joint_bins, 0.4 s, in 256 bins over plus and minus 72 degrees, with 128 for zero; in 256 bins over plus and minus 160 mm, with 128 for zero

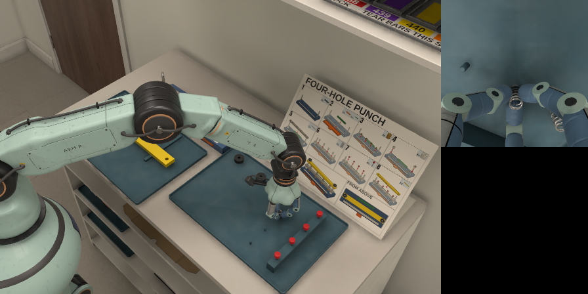R joints 35 67 56 3 53 -37, 540 -381 29, 0 0 -100, 100 2 0, 8, tips 0 -12 146, 11 7 146, -10 6 146. Torso joints 319. Base. Camera -131 -816 1125, 49 48 -73, 70 -71 0

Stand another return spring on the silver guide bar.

126 120 134 128 130 130 0 128 128 128 128 128 128 128 128 128 128 128 128 128
